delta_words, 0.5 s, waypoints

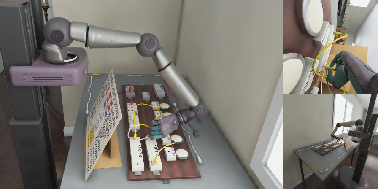R 72 645 884, -80 50 34, -41 -3 -91, 1, tips 18 35 106, 19 56 108, 7 45 63, -10 42 56, -22 42 51. Base. Camera 1510, 3 46 89, 100 -6 0

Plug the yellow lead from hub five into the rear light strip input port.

R left 3 away 3 tipright 1 close 1t501506497i501493496m500500500r500500500l501499501
